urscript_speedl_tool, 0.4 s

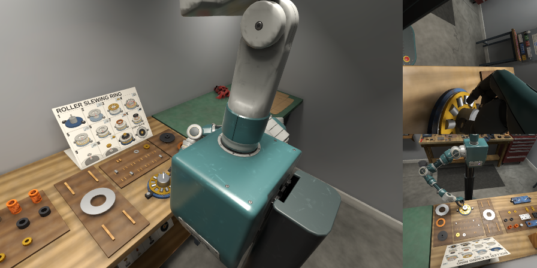R -43 698 645, -46 89 -1, 1 -1 -100, 15, tips 15 26 125, 15 69 126, 7 44 68, -10 41 60, -22 41 55. Base. Camera 757, 6 57 82, 99 -11 0

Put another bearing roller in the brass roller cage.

speedl(in_tool([-0.094, -0.011, -0.089, 0.02, 0.18, 0.18]), a=5)
rq_move(227)
set_thumb([0.000, 0.008, -0.001])
set_index([0.000, -0.009, -0.003])
set_middle([0.000, 0.000, 0.005])
set_ring([0.000, 0.000, 0.005])
set_little([-0.001, -0.005, 0.007])
set_base([0.000, 0.000, 0.000])
